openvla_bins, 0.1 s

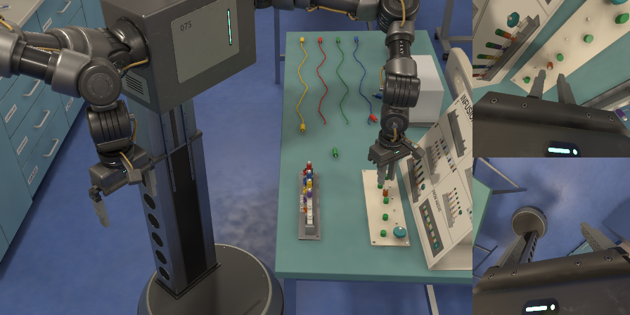R -222 98 1188, 6 78 62, -70 47 -53, 110. L 420 57 1616, 5 78 62, -87 34 -35, 25. Camera 1138, -6 -79 -62

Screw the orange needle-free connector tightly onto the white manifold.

128 128 128 128 128 128 255 129 129 129 128 127 128 57
